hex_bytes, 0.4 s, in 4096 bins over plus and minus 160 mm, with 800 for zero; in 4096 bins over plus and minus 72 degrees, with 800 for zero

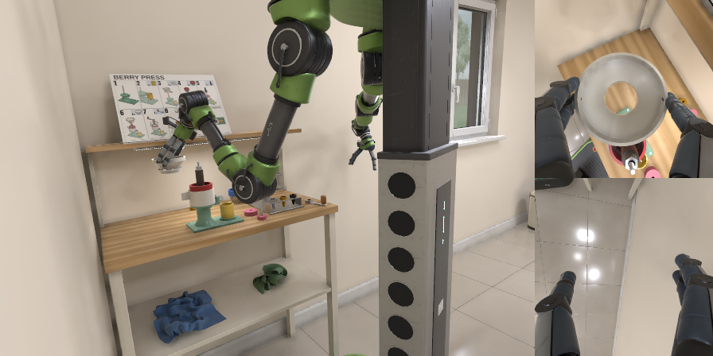R 521 280 1716, -21 98 1, -67 -15 73, 126, tips 0 -75 146, 12 74 147, -12 74 147. L -360 107 1096, -58 81 3, 5 0 100, 106, tips 0 60 146, 12 -63 147, -12 -63 147. Base. Camera 1255, -1 18 98, 100 7 0

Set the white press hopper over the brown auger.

8008008008008008000008008008008008008008008008006038BD4B88277F87CD46B800800800800800800800800800800800800
